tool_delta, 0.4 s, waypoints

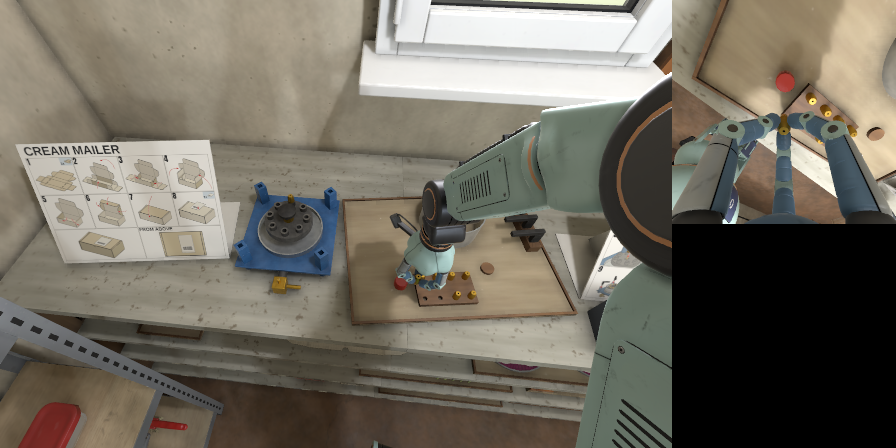R 178 625 315, 0 100 0, 98 0 19, 11, tips 0 -13 146, 12 6 147, -12 6 147. Base. Camera 1545, 0 81 59, 100 0 0

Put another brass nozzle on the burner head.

R500500500500500500489t500507497i490496495m510494495 B495520500
